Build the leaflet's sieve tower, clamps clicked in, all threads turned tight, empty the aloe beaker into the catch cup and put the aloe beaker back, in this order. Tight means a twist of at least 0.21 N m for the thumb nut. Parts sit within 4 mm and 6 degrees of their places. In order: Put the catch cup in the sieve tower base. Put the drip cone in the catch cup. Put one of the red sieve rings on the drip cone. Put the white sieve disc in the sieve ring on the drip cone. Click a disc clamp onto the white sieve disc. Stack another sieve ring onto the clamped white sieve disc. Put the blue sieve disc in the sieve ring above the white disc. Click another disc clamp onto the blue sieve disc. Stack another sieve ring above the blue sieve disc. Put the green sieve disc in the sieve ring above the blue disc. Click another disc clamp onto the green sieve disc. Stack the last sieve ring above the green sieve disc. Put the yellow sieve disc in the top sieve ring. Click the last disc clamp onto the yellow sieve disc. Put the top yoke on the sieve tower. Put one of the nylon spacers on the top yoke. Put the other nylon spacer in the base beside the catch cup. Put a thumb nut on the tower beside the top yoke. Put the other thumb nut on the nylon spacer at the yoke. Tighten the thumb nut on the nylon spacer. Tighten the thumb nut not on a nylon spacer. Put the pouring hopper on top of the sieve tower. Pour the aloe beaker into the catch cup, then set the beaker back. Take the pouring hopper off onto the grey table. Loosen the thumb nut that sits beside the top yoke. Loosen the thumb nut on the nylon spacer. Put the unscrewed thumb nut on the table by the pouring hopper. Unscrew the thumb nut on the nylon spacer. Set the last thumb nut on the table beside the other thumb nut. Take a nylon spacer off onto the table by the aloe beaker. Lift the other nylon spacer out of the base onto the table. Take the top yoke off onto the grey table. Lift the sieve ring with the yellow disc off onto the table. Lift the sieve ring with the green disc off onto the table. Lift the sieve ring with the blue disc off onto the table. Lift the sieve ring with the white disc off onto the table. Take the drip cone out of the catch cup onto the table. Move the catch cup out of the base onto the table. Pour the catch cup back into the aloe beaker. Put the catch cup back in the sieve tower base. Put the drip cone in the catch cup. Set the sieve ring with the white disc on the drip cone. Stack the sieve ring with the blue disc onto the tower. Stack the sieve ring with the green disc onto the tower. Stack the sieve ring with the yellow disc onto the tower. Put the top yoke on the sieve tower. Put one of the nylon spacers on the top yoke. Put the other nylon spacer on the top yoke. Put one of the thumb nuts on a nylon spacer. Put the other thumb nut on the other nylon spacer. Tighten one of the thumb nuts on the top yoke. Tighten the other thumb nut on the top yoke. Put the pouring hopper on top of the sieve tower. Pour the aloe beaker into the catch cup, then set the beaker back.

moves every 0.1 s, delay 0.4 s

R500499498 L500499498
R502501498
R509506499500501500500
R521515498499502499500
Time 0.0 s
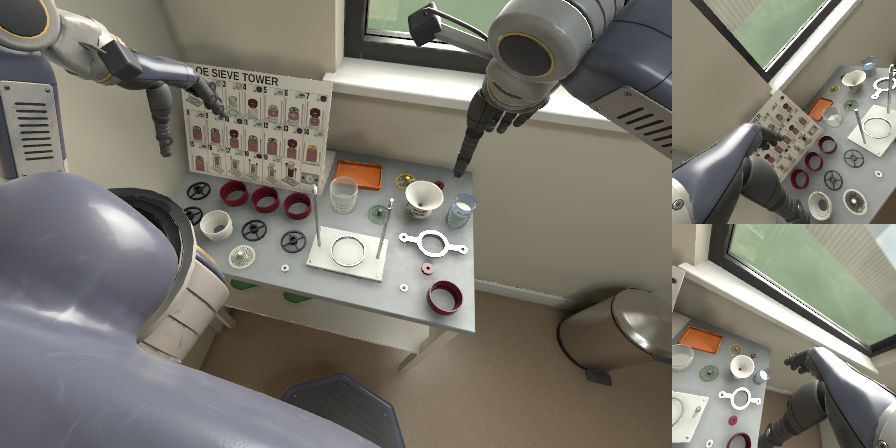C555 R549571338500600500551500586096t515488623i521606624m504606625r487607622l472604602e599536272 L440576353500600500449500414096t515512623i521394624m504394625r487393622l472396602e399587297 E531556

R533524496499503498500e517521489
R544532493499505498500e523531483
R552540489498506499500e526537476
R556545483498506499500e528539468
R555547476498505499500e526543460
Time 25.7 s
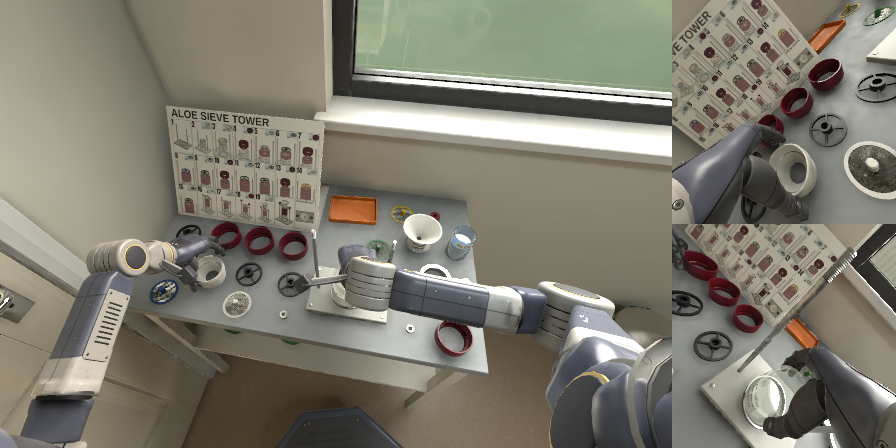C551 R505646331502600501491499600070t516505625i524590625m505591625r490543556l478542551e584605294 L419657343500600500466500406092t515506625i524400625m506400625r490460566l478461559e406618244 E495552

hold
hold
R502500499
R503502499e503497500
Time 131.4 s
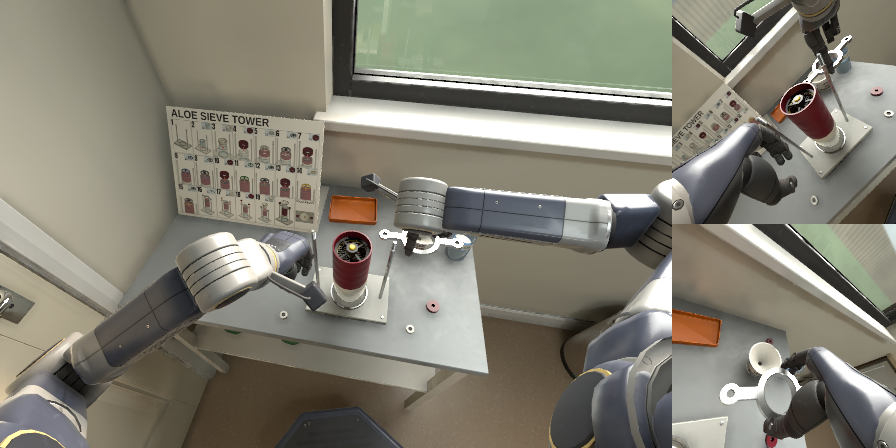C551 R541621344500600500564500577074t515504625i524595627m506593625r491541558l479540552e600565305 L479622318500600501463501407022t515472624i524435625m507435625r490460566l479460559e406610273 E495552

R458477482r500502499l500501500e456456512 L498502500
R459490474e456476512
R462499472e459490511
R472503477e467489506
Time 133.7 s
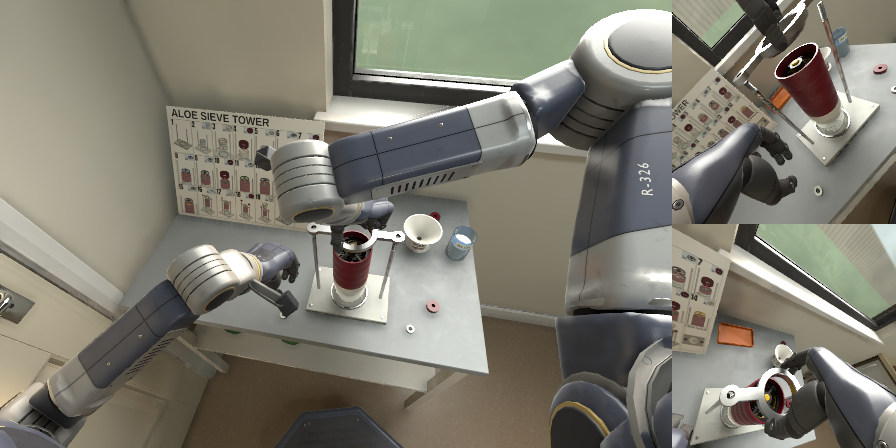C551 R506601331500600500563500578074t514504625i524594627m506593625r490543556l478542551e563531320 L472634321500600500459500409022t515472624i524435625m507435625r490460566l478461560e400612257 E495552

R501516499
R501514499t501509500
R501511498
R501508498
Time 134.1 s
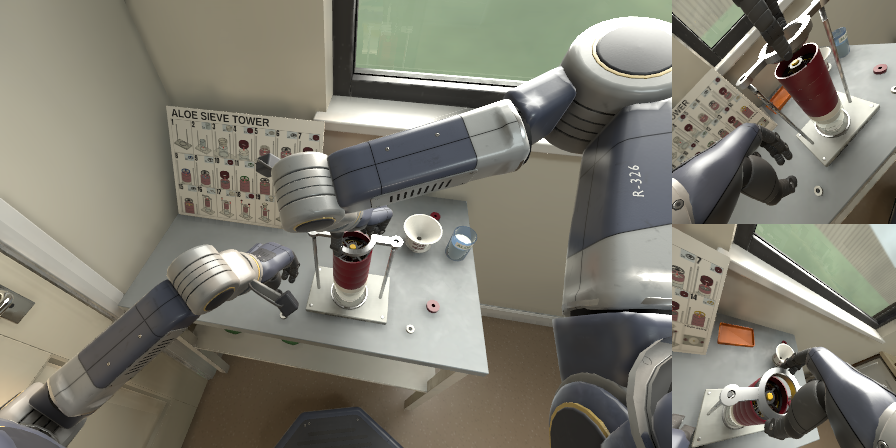C551 R506604331499600502564499577074t514504625i524594627m506593625r490543556l478542551e562533321 L472634321500600500459500409022t515472624i524435625m507435625r490460566l478461560e400612257 E495552

R501503499t500509500i499496500m500494499
Rt500509500i499493500
hold
Rt500507500i500497500m500497500
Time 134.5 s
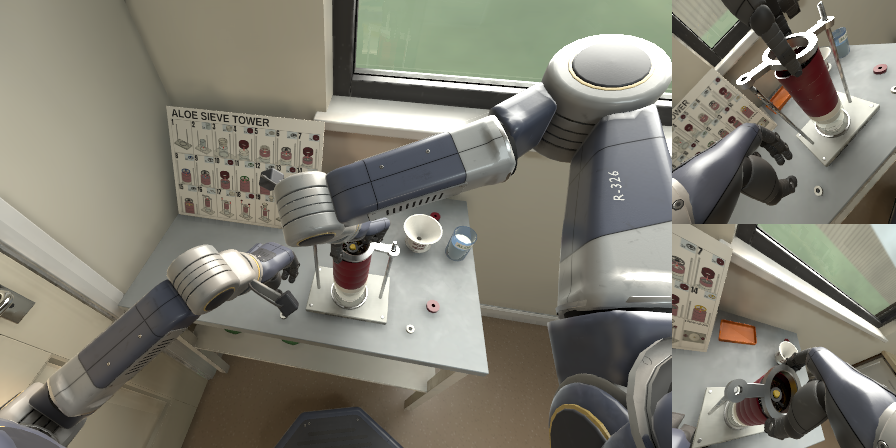C551 R506610331499600503564498577072t514506625i524595627m506591625r490543556l478542551e561536322 L472634321500600500459500409022t515472624i524435625m507435625r490460566l478461560e400612257 E495552

Rt500502500i500501500m500499500
R501499499t500499500i500503500m500501500
R501497499t500498500i500504500m500502500
R501495499t500497500i500503501m500504500e501495499
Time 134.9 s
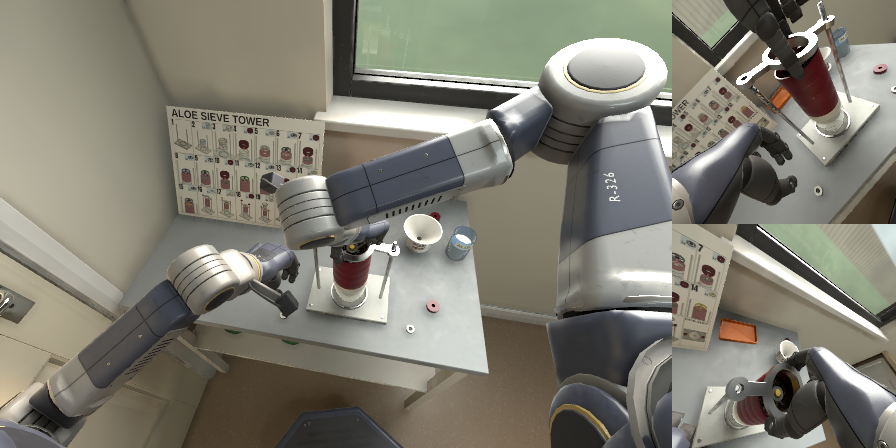C551 R506611331499600502564498577069t514506625i523593626m506588625r490543556l478542551e561537322 L472634321500600500459500409022t515472624i524435625m507435625r490460566l478461560e400612257 E495552

R500491499t500496500i500504500m500505500e501492498
R500488499t500487499i500506499m500514500r500498504l501498502
R500489499i500506498m500514500r500499503l501497503
R501492499m500509500r500498507l501498505
R500496499m500501500r500500504l500499503
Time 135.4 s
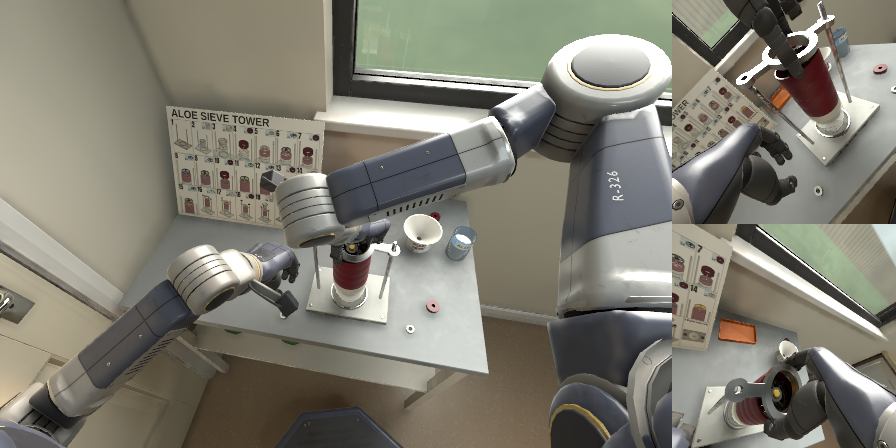C551 R506609331499600502564499577077t514503625i524598627m506592625r490543556l478542551e561536322 L472634321500600500459500409022t515472624i524435625m507435625r490460566l478461560e400612257 E495552

R500498499i500501499m500497500r500499503l500500502
Ri500499500r500500502l500500502
Ri500501500
Rr500500502
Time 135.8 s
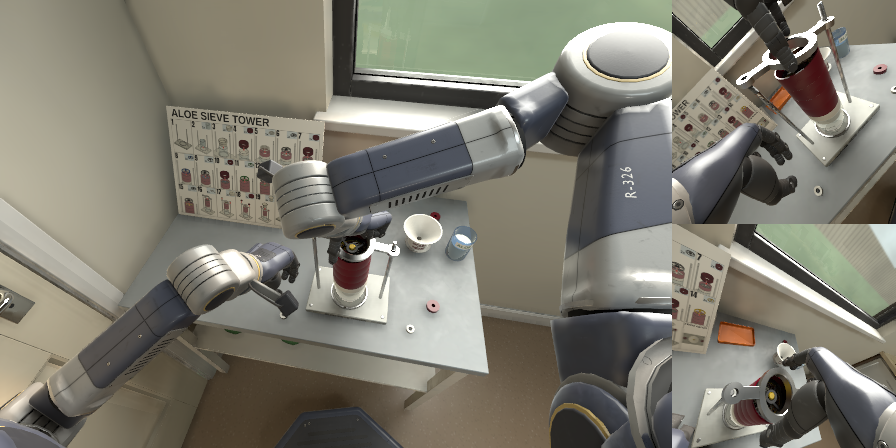C551 R506605331499600503564498577096t514491624i524602625m506605625r490541561l479539555e562533321 L472634321500600500459500409022t515472624i524435625m507435625r490460566l478461560e400612257 E495552

Ri499504499m499493500l500500501
Rt500499500i496504499m498469493r500499501l500500501
Rt501498499i494504498m499447472r500499501l500500501
Rt500497499i493504498m501451455r500499501l500500501
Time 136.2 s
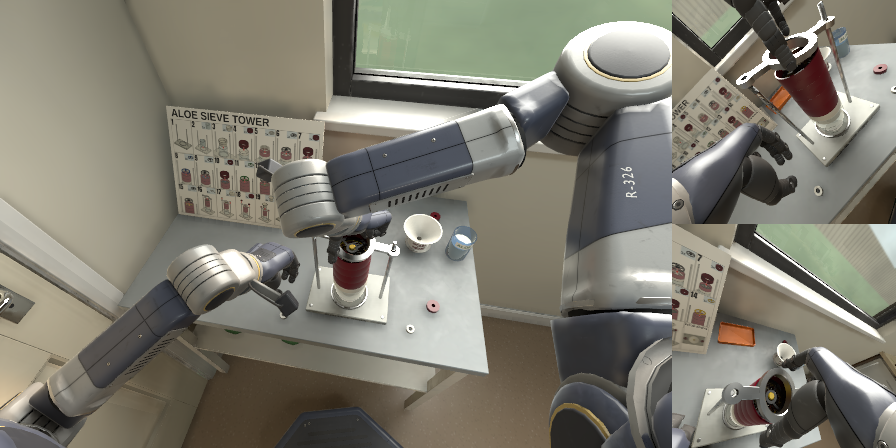C551 R506605331499600503564498577095t514491624i523599626m506603625r490541564l479539557e562533321 L472634321500600500459500409022t515472624i524435625m507435625r490460566l478461560e400612257 E495552

Rm502471461r500500501l501500501
Rt500498500m501492478
Rm500498493
Rm500500495
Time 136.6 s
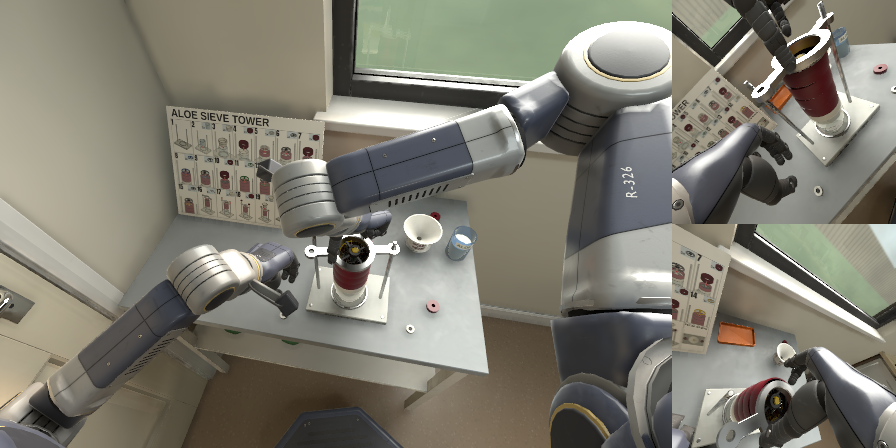C551 R506605331499600503564498577076t515490623i519602625m504560610r490540565l478539558e562533321 L472634321500600500459500409022t515472624i524435625m507435625r490460566l478461560e400612257 E495552

Rm500500496
Li500499500
Lt500505501i500493502m499503498
Lt500517502i498481503m498515486
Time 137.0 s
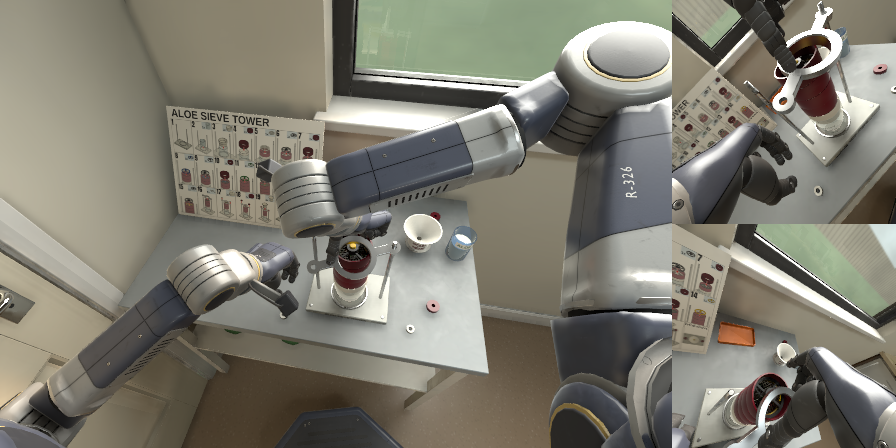C551 R506605331499600503564498577072t515487623i515605624m506543578r490540566l479539559e562533321 L472634321500600500459500409022t515472624i524435625m507435625r490460566l478461560e400612257 E495552

Lt500530501i496469501m499523467
Lt500534498i492468497m501518456
Lt500526496i494478495m501508468
Lt500514497i495490497
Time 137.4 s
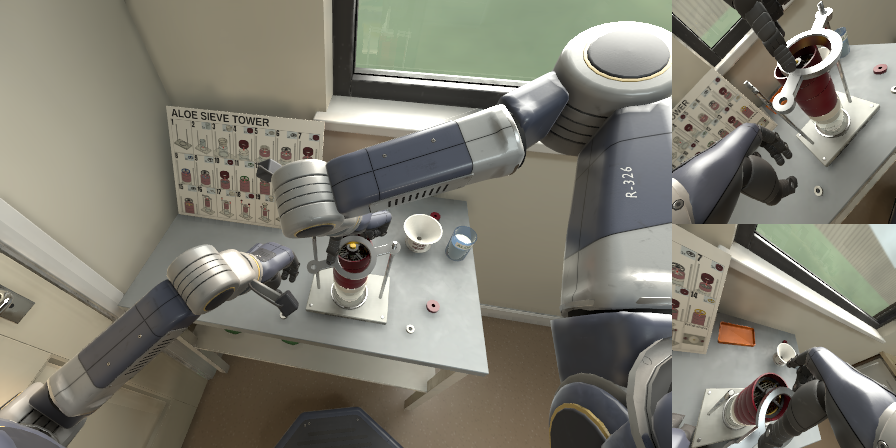C551 R506605331499600503564498577072t515488623i515605624m506544574r490540566l479539559e562533321 L472634321500600500459500409025t515474625i524431626m506436624r490460566l478461560e400612257 E495552

Lm500500495
Lm500499496
Lm500499496
hold
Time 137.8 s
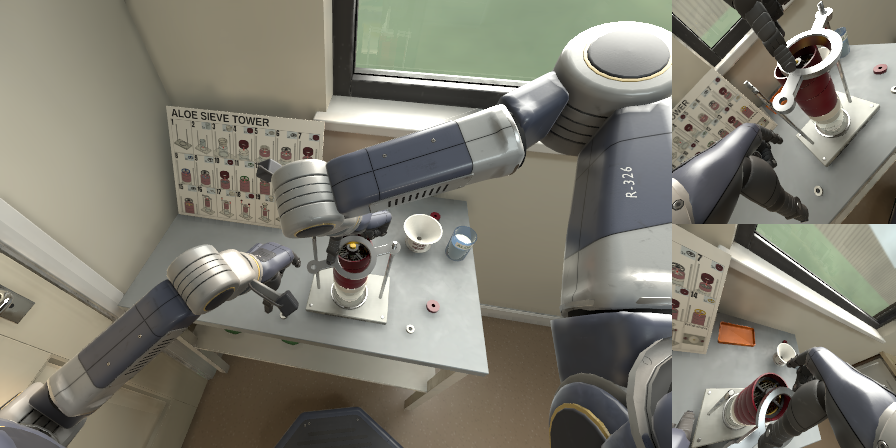C551 R506605331499600503564498577071t515488623i515605624m506544574r490540566l479539559e562533321 L472634321500600500459500409067t515509624i517396624m506458580r490460566l478461560e400612257 E495552

R502499498t500504501i500496501 L501501499t500496501i500509502
R507497495t500512501i500488501 L499507498t500488502i500517500
R514494491t500511501i500488501 L497516497500499500500t500486501i500516497
R526489485t500512499i500491499 L495528495500498500500t500487499i500512492
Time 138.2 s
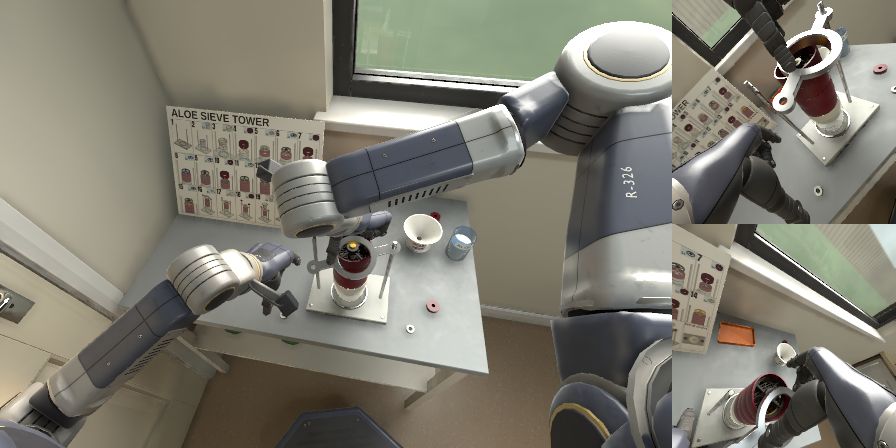C551 R506605331499600503564498577071t515488623i515605624m506544574r490540566l479539559e562533321 L472634321500600500459500409072t515512623i515394624m506457575r490460566l478461560e400612257 E495552

R535487479t500510494i500491490e533488487 L494538494500497500500t500490493i501512483
R539497477t500512487i500489484e535490485 L495544493500496500500t500489486i501511486
R538510479499500500500t501512484i501489484e534504488 L495545493500496501500t501489484i501510491
R533526483t501511487i501490490e528520495 L496536495500496500500t501489488i501509498
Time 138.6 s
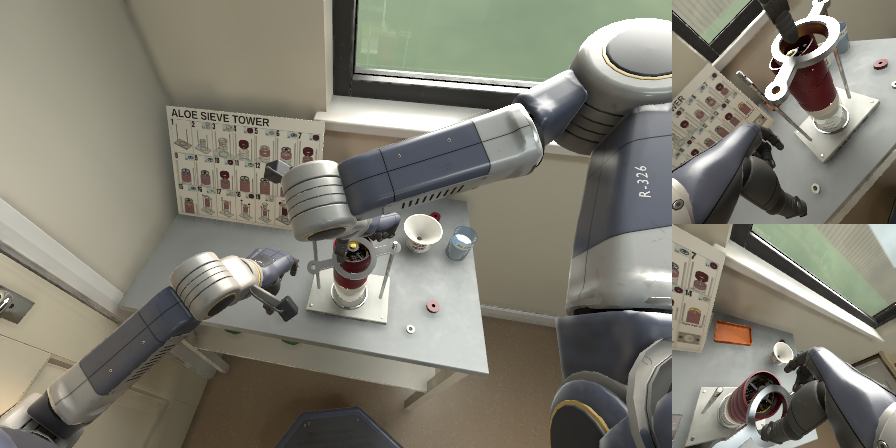C551 R510603328499600502564499577054t515499624i515592626m506544574r490540566l479539559e565532320 L471639321500600500460500408051t515500625i515412623m506457574r490460566l478461560e401613254 E495552

R528540486t501513493i501490496e516524499 L498523498t501488494i500505500
R521547488499500499500t499501500i500501501e507525504 L499511499t500493499i500501500
R516549489t500504499i500497499m500500498r500500498l500500499 Lt500499499i501504499m500500499r500500499l501500499
R513551490i500496500m501500500r499500500l500500501 Li500502500m500499500r500500501l501500500
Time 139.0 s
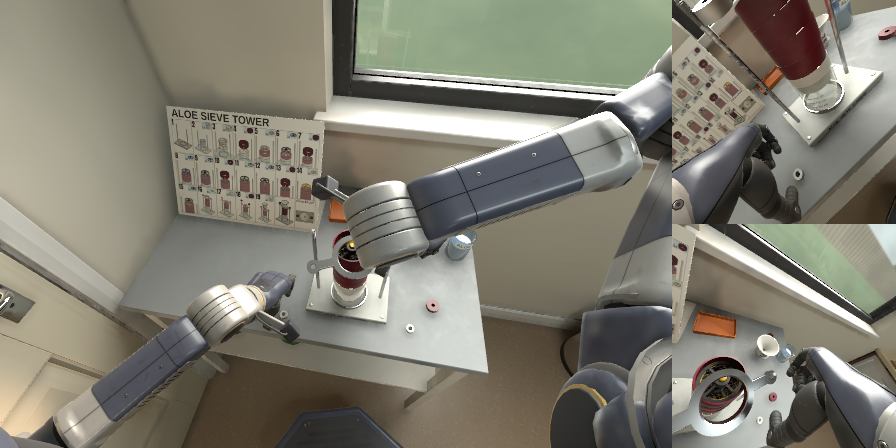C551 R526604320499600502564499577032t516514611i516578609m506544574r490540566l479539559e579530315 L468658318499600500465500406030t516486610i516426608m506457574r490460566l478461560e400615243 E495552

R511552490t501503499i501494499 Lt500499499r500500501
R509551491500500500500t501502500m500500501r500500501l500500501e502546501 Lm500500501r500500501e499500501
R508551492499500500500e511555492 Lt500498500
R508550493t500503499i500497499m500500498r500500498l500500498e517558483 Lt500498500i500503499m500500499r500500499l500500499
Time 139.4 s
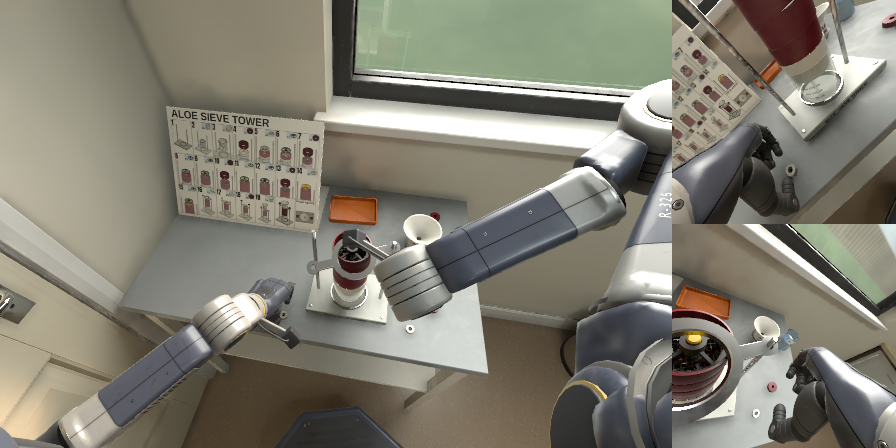C551 R535626315500600501564499577023t516520607i516573608m506544573r490540565l479539559e584542316 L468662318500600500466500406020t516478607i517431607m506457574r490460566l479461559e400615241 E495552

R507546493t500499500i500499500m499500500r500501500l501500500e517554478 Lt501498500i500500499m501500500l500499500
R505534494t500501499i501497499m500500499r500500499l500500499e514540479 L500500499i500502499
R503522496t500501500i500502500m500500501r500500501l500500501e509527483 Li500499500m500500501
R501510498e505513490 Li500499501
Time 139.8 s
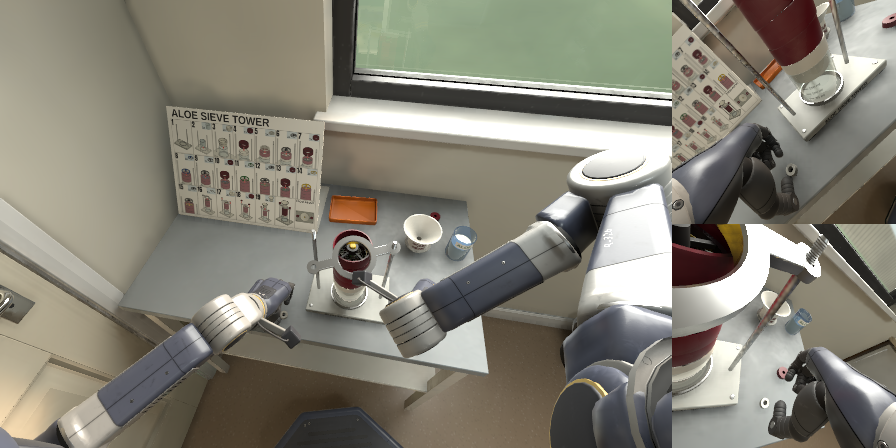C551 R539649312500600500564500577017t517523607i517568608m506544574r490540566l479539560e586562316 L468662318500600500466500406018t516477606i517431608m506456574r490460566l479461560e400615241 E495552

Ri499502501 Ll500501500
R500499500
hold
hold
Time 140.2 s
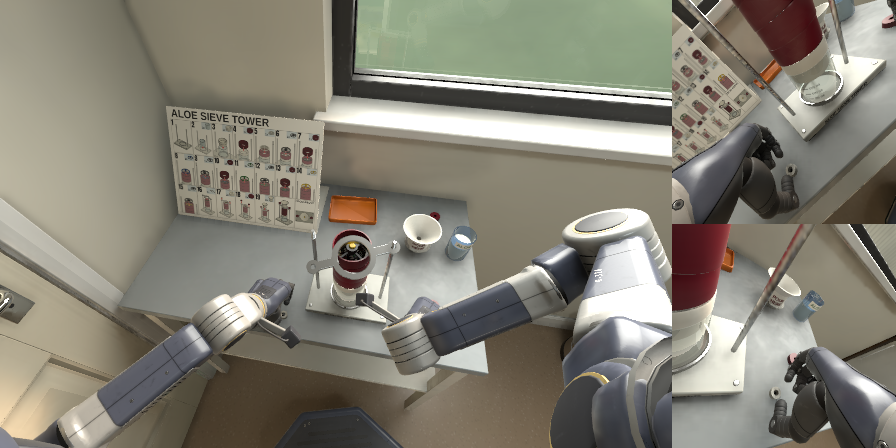C551 R541662310500600500564500577015t517525606i518567607m506543574r490540566l478539559e592580307 L468662318500600500466500406015t517475606i517432607m507456574r490460566l479460560e400615241 E495552

hold
R500503499e501505497
R500507499e503510493
R500510499e502511493
R500510499e501509494
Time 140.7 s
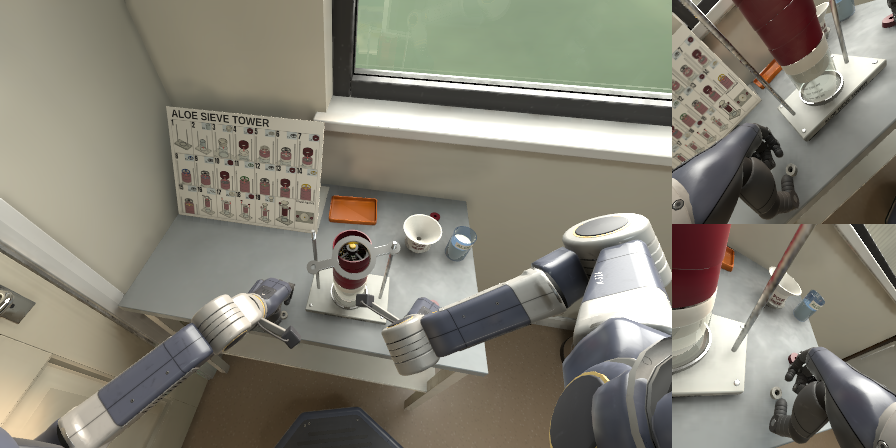C551 R541662310500600500564500577015t517526606i517569608m506543574r490540566l478539560e592582306 L468662318500600500466500406016t517475606i517431608m506456574r490460566l478461560e400615241 E495552

R500508499e500508495
R500506500
hold
hold
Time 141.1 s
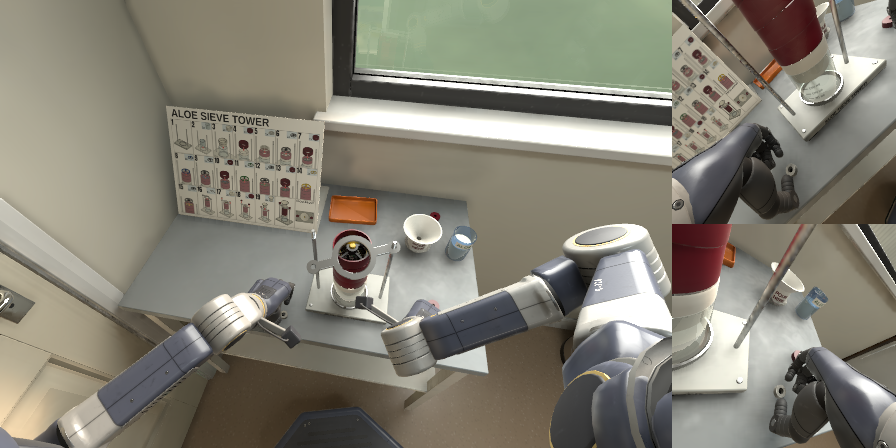C551 R541666310500600500564500577015t517526606i517569608m506543574r490540566l478539560e593584304 L468662318500600500466500406016t517475606i517431608m506456574r490460566l478461560e400615241 E495552

hold
R500500499t501505500i501495500
hold
Ri501495500
R500500499i500495500
Ri500495500
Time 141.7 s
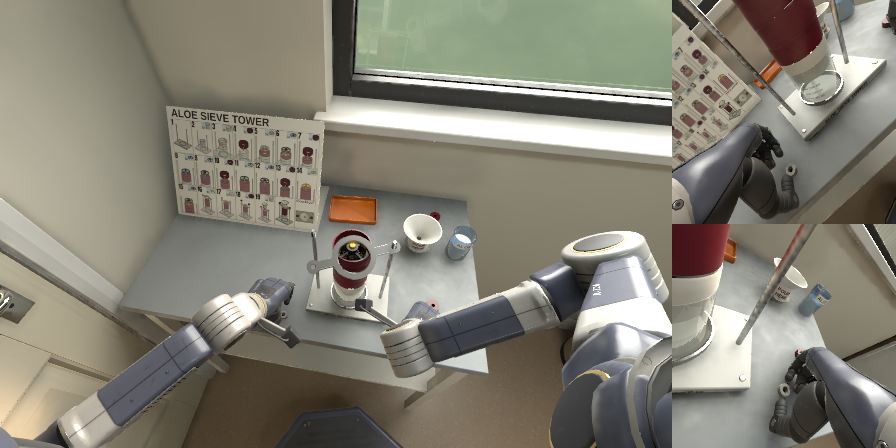C551 R541668310500600500564500577015t517526606i517569608m506543574r490540566l478539560e593587303 L468662318500600500466500406016t517475606i517431608m506456574r490460566l478461560e400615241 E495552

Rt500501500i501495500
Rt500499500i500499500
Rt500501499i500498499m500500499r500500499l501500499
Rt500503498i500498498m500500497r500500497l501500497
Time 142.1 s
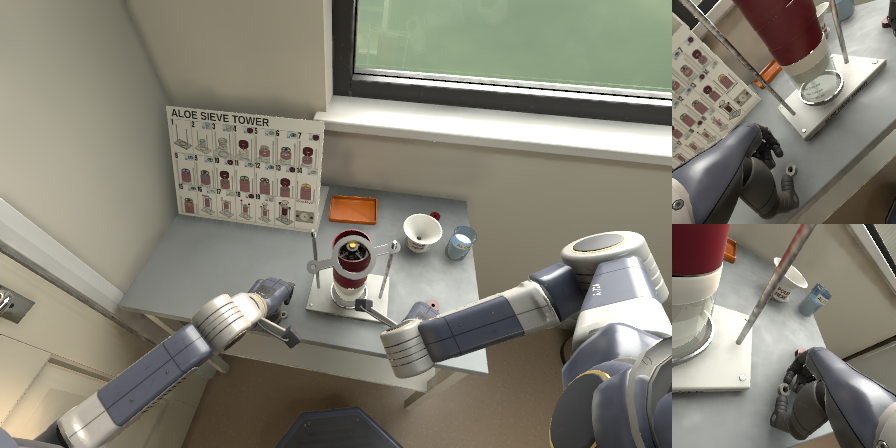C551 R541668310500600500564500577008t518531606i518563608m506543574r490540566l478539560e593587303 L468662318500600500466500406016t517475606i517431608m506456574r490460566l478461560e400615241 E495552

Rt500503499
R500496499t500504499i501496498m500500497r500500497
R500491499m500500497r500500497l500500497
R500481500500499500500m500500497
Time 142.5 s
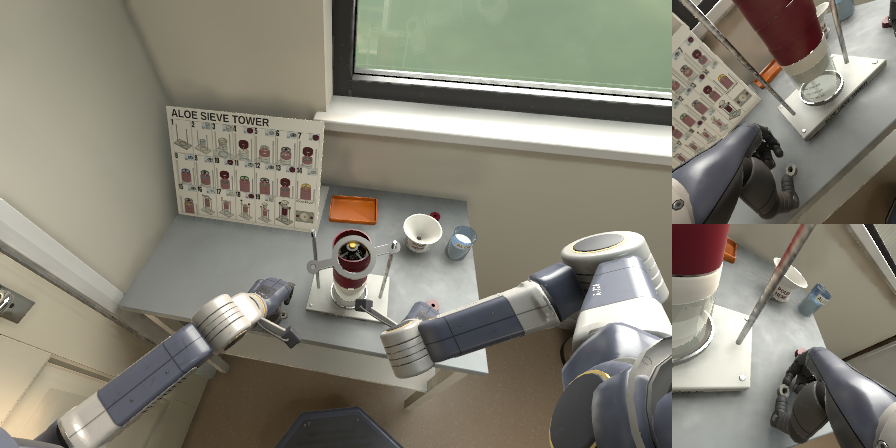C551 R541668310500600500564500577007t518530606i518560608m506543574r490540566l479539560e593587303 L468662318500600500466500406016t517475606i517431608m506456574r490460566l478461560e400615241 E495552

R499471501500497499500m500500497r500500497
R497461503501495500500m500500497r500501497l501501498e505479506
R495454504500494500500e506473508
R494451506500493500500m500501498l500501499e506472506
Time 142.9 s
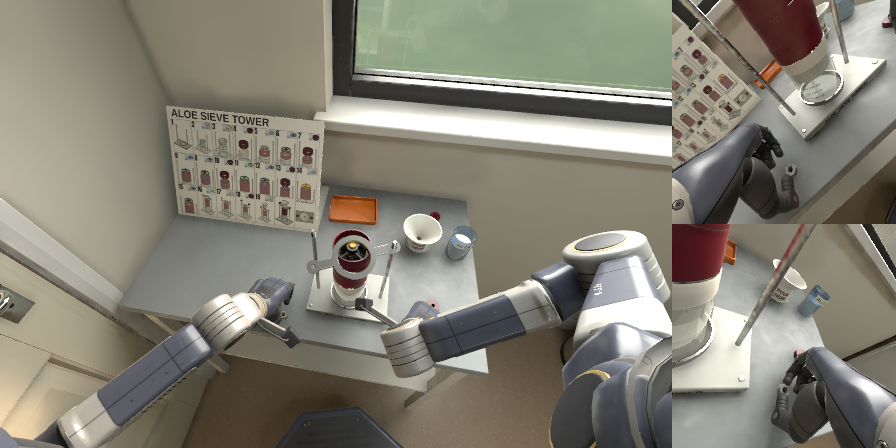C551 R541666310500600500564500577005t518532606i518560608m506544570r490540562l479539556e593586303 L468662318500600500466500406016t517475606i517431608m506456574r490460566l478461560e400615241 E495552

R493450507500492500500e506472505
R493450508500492500500m500501498r500501499l500501499e505473503
R492451509500492500500e503472503
R491452510500492500500e498455507
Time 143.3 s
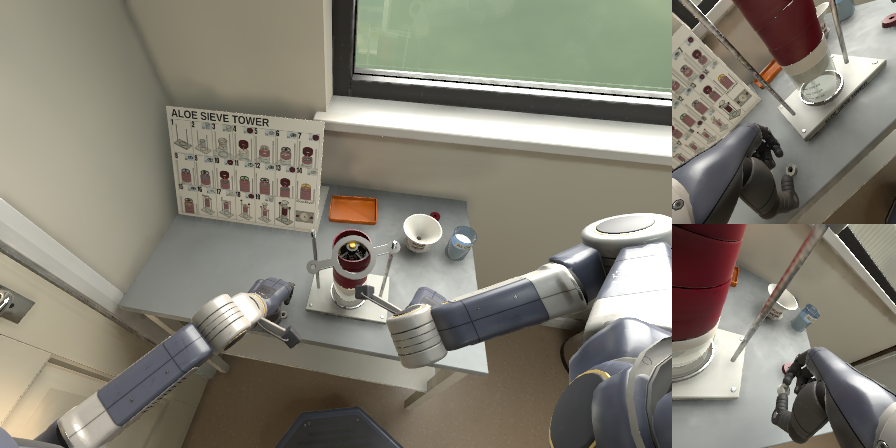C551 R540650311500600500558500581005t518532606i518561608m506544566r490541559l479540553e596578305 L468662318500600500466500406016t517475606i517431608m506456574r490460566l478461560e400615241 E495552

R490452511500493500500e495441507 Le500500500
R487454513500495500500e491441504
R486458514e491453501
R485470515e490471502
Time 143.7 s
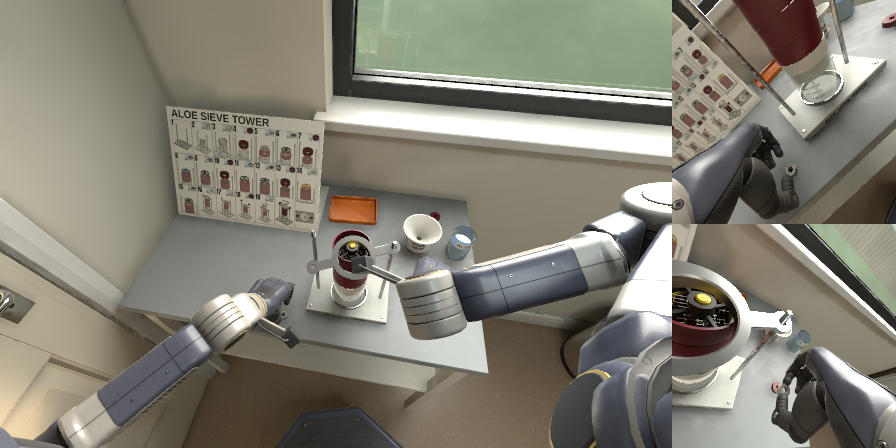C551 R537628315500600500548500588005t518533606i518561608m506545564r490541558l479541552e598565307 L468662318500600500466500406016t517475606i517431608m506456574r490460566l478461560e400615241 E495552

R485483516
R487494514
R490500511
R495501505
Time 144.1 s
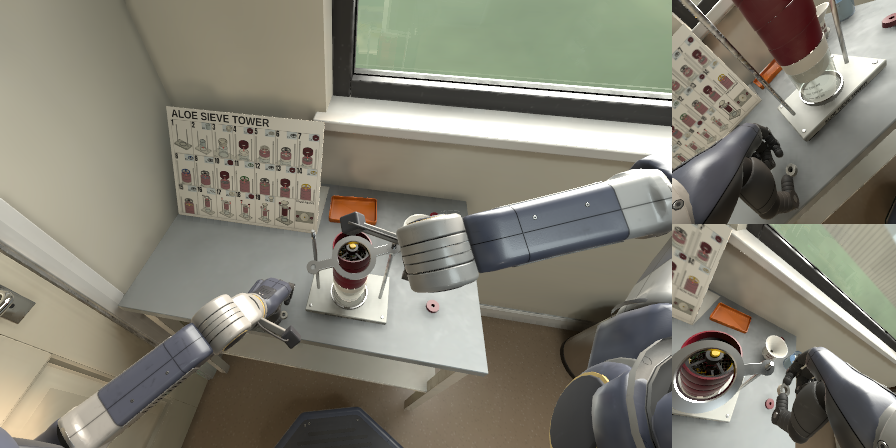C551 R532609321501600500542500591005t518533606i518561608m506545564r490542558l479541552e595542309 L468662318500600500466500406016t517475606i517431608m506456574r490460566l478461560e400615241 E495552

R499500501501499501500
R500500499
hold
hold
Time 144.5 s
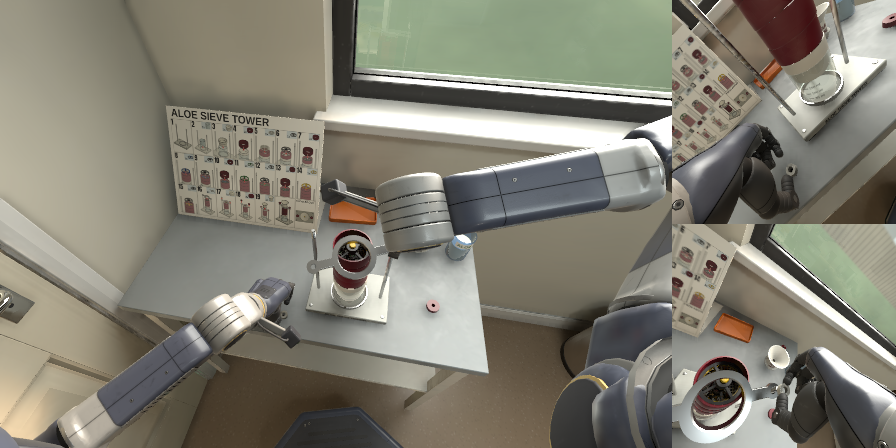C551 R526604327501600500542500591005t518533606i518561608m506545564r490542558l479541552e590539312 L468662318500600500466500406016t517475606i517431608m506456574r490460566l478461560e400615241 E495552

hold
R501501500 L500504499
R502503500 L500507499
R502507499 L500509499
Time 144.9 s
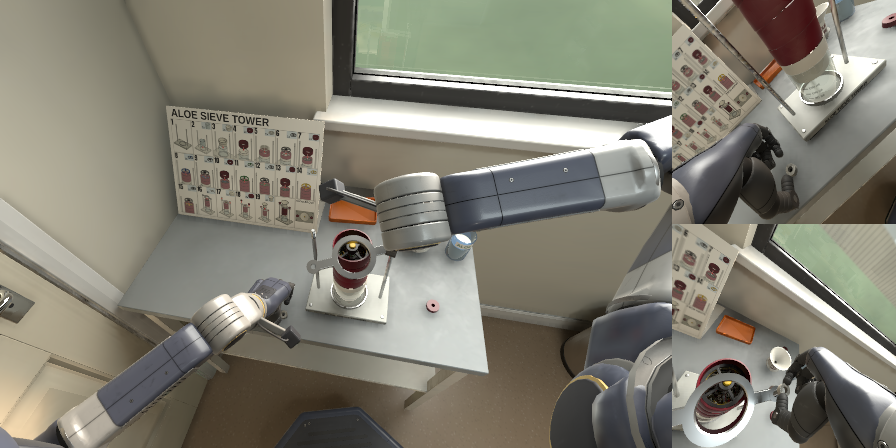C551 R525605328500600500541500591005t518533606i518561608m506545564r490542558l479541552e590539312 L468662318500600500466500406016t517475606i517431608m506456574r490460566l478461560e400615241 E495552

R501511498 L500509499501499500500
R500512499 L500508499
R500510499 L500506499
R500508499 L500503499
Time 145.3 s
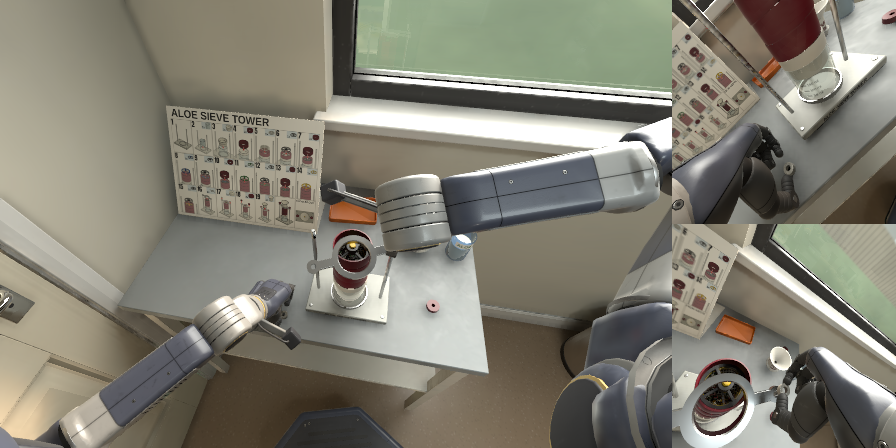C551 R526606328500600500541500591005t518533606i518561608m506545564r490542558l479541552e591540311 L468664318500600500466500406016t517475606i517431608m506456574r490460566l478461560e400615241 E495552

R500506499 L500501499
R500503499
hold
hold
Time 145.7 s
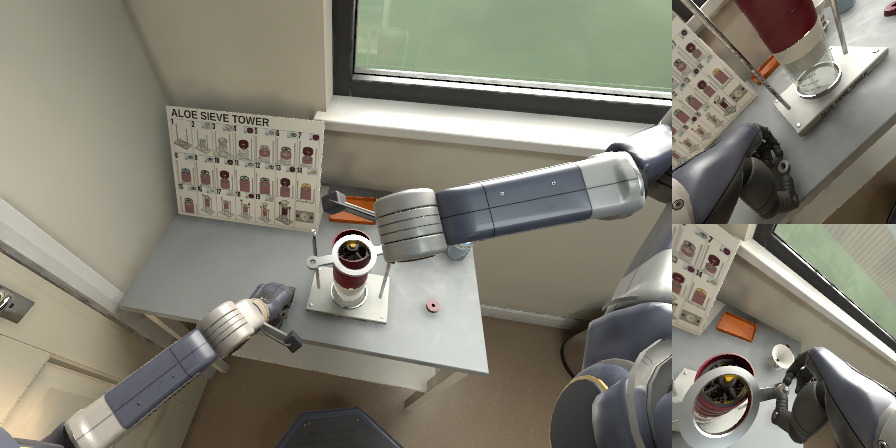C551 R526611328500600500541500591005t518533606i518560608m506545564r490542558l479541552e590543312 L468667318500600500467500406016t517475606i517431608m506456574r490460566l478461560e401615240 E495552

Rt500501499i500496499 L500500499t500496500i500504500
R500499499i500499500 Lt500495500i500505500
R500498499t500499500i500501500 Li500505500
Rt500497500i500502500e498495500 L500500499i501505500
R501497499t500496501i500503499 Li501505500
